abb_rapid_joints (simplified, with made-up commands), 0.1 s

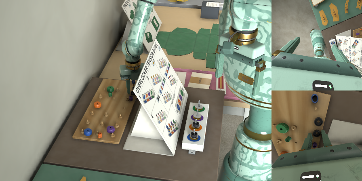R joints -1 78 -61 84 83 -32 139, 163 -546 30, -1 0 -100, -86 51 1, 32. L joints 115 35 -103 111 -103 102 -139, 389 133 467, 0 0 -100, 0 -100 0, 110. Torso joints 548. Base. Camera 1264 729 1080, -56 -64 -53, -75 66 -1
T_ROB_R: MoveAbsJ [-1.2,77.8,-61.0,84.1,83.2,-32.0,139.2], v10, fine, tool0;
T_ROB_R: g_MoveTo 31.8;
T_ROB_L: MoveAbsJ [115.2,35.4,-103.2,111.0,-102.8,101.8,-139.2], v10, fine, tool0;
T_ROB_L: g_MoveTo 110.0;
Set_torso [547.6];
Set_base [0.0,0.0,0.0];

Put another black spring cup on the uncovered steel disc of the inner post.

T_ROB_R: MoveAbsJ [-1.0,76.8,-61.0,83.2,82.8,-32.1,139.2], v50, fine, tool0;
T_ROB_L: MoveAbsJ [115.3,35.4,-103.2,111.0,-102.8,101.8,-139.2], v10, fine, tool0;
Set_base [0.1,-0.2,0.0];
